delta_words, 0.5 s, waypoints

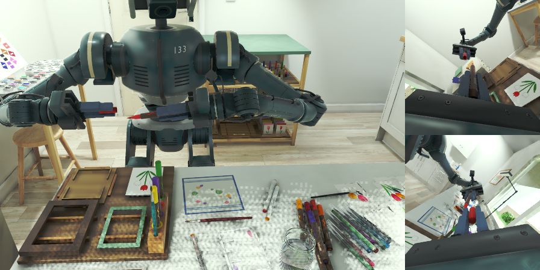R -230 304 691, 100 -2 4, 1 -82 -57, 15. L -100 318 698, -99 15 0, 12 84 53, 13. Base. Camera 601, 0 48 88, 100 0 0

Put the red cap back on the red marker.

R right 5 tipaway 0 close 15 L right 8 up 14 near 4 tipaway 2 ccw 2 tipleft 8 close 13 B500500500
